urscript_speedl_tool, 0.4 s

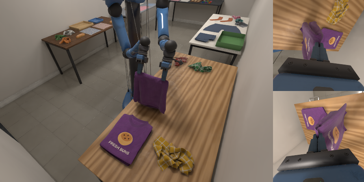R 0 614 860, -20 83 -53, 39 56 73, 6. L 168 613 771, -16 94 -31, -42 -34 -84, 4. Base. Camera 1798, -3 68 73, 100 4 0

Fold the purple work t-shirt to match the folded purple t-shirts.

speedl(in_tool([0.003, 0.002, 0.079, -0.22, 0.11, 0.08]), a=5) # right
rq_move(238) # right
speedl(in_tool([0.002, 0.032, 0.085, 0.01, -0.03, 0.10]), a=5) # left
rq_move(255) # left
set_base([0.000, 0.000, 0.000])
